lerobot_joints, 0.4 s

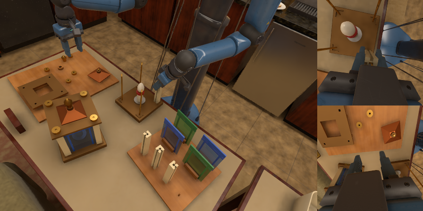R joints 10 12 94 0 -106 80, 499 -294 222, 0 0 -100, -100 1 0, 45. L joints -20 -17 105 25 -80 -74, 309 35 131, -1 -44 -90, -100 2 0, 26. Torso joints 836. Base. Camera 847 386 765, -55 -33 -77, -64 75 13
{"right_j1.pos": 10.5, "right_j2.pos": 12.0, "right_j3.pos": 94.1, "right_j4.pos": -0.1, "right_j5.pos": -106.3, "right_j6.pos": 80.2, "right_grip.pos": 48, "left_j1.pos": -19.8, "left_j2.pos": -16.9, "left_j3.pos": 104.7, "left_j4.pos": 24.9, "left_j5.pos": -80.1, "left_j6.pos": -74.2, "left_grip.pos": 28, "t1.pos": 835.7, "forward.pos": 0.0, "left.pos": 0.0, "turn_left.pos": 0.0}

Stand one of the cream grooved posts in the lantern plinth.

{"right_j1.pos": 10.5, "right_j2.pos": 12.0, "right_j3.pos": 94.1, "right_j4.pos": -0.1, "right_j5.pos": -106.3, "right_j6.pos": 80.2, "right_grip.pos": 48, "left_j1.pos": -19.8, "left_j2.pos": -17.1, "left_j3.pos": 104.6, "left_j4.pos": 24.8, "left_j5.pos": -79.9, "left_j6.pos": -74.3, "left_grip.pos": 0, "t1.pos": 835.7, "forward.pos": 0.1, "left.pos": 0.0, "turn_left.pos": 0.0}
